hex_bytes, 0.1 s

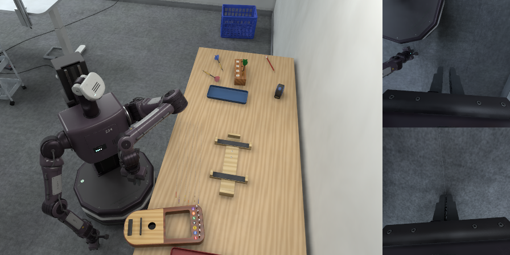R -587 1867 635, 0 100 0, 11 0 -99, 2. L -259 1224 715, 1 100 -1, 98 -1 -20, 12. Camera 1879, 0 75 66, 100 -1 0

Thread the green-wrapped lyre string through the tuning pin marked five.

7FE808801800800800FFF800800800800800800E50
